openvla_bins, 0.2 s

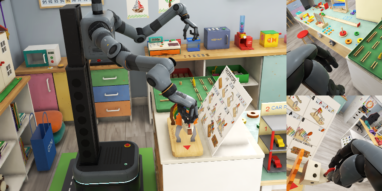R 182 98 1298, 13 91 39, 94 1 -35, 1, tips 17 38 124, 25 60 125, 6 50 122, -14 42 57. L 325 -403 2264, -16 97 16, -93 -21 31, 42, tips 17 -17 124, 26 -76 125, 6 -76 124, -13 -40 66. Base. Camera 814, -6 -91 -40

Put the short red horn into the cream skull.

128 130 129 128 128 128 1 128 128 128 128 128 128 128 128 128 128 128 128 128 128 128 128 128 128 112 128 128 128 128 128 128 128 128 128 128 128 128 128 128 128
